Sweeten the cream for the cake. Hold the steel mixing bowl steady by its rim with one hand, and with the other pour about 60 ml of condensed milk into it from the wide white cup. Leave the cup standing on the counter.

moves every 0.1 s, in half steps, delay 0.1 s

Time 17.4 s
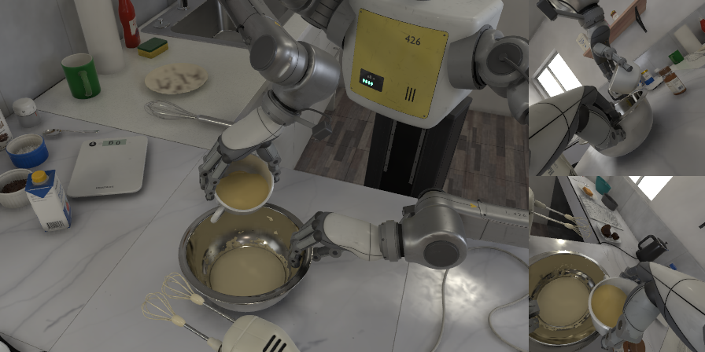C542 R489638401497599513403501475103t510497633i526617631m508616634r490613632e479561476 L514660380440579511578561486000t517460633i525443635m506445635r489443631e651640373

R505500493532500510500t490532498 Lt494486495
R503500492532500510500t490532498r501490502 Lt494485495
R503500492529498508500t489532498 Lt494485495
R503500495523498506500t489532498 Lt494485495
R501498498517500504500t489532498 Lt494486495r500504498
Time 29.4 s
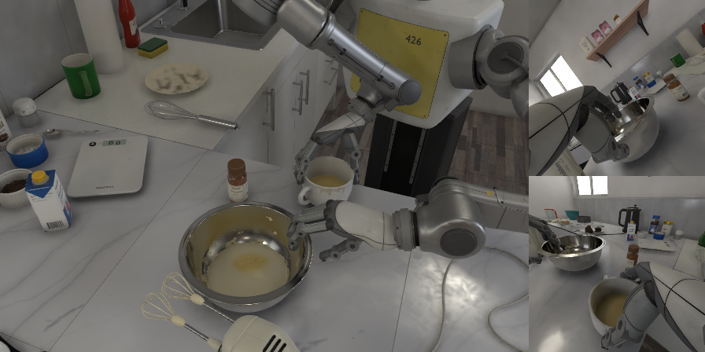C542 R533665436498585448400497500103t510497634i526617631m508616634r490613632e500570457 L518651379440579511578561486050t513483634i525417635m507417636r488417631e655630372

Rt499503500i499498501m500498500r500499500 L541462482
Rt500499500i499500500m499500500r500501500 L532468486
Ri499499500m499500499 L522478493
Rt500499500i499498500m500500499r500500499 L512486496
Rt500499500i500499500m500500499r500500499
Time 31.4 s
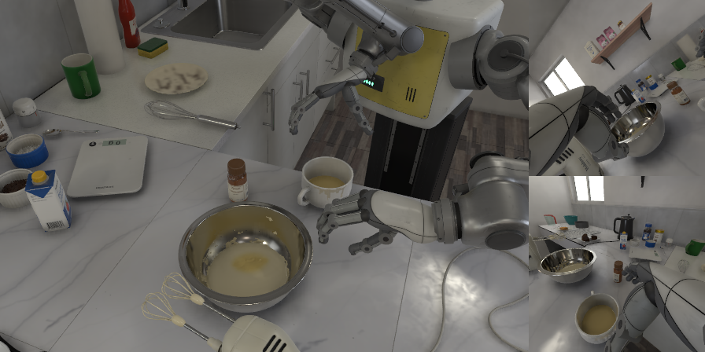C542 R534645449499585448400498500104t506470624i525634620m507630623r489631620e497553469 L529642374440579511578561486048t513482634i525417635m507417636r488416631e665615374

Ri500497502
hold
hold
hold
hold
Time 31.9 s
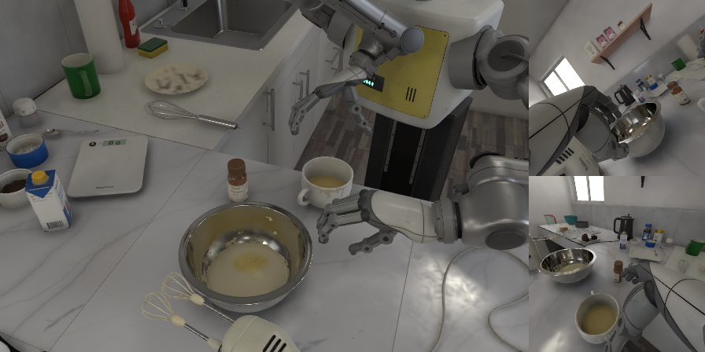C542 R534645449499585448400498500104t507471624i525630623m507630623r489631620e497553469 L529642374440579511578561486048t513482634i525417635m507417636r488416631e665615374

hold
hold
hold
hold
hold
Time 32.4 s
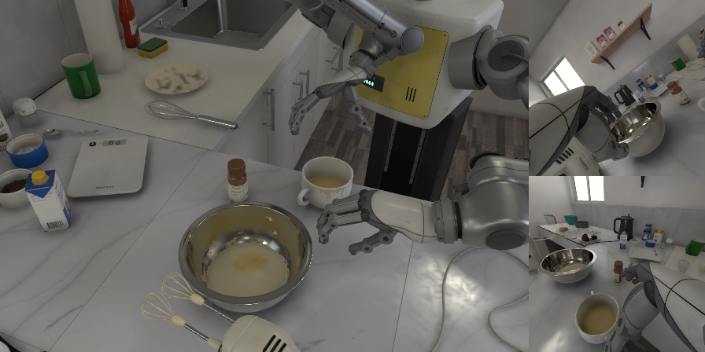C542 R534645449499585448400498500104t507471624i525630623m507630623r489631620e497553469 L529642374440579511578561486048t513482634i525417635m507417636r488416631e665615374

hold
hold
hold
hold
hold
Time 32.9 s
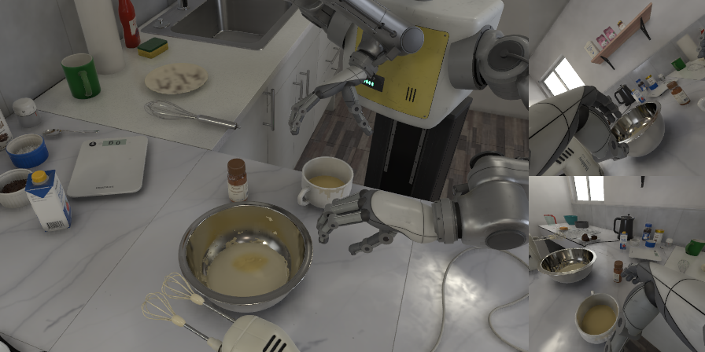C542 R534645449499585448400498500104t507471624i525630623m507630623r489631620e497553469 L529642374440579511578561486048t513482634i525417635m507417636r488416631e665615374

done
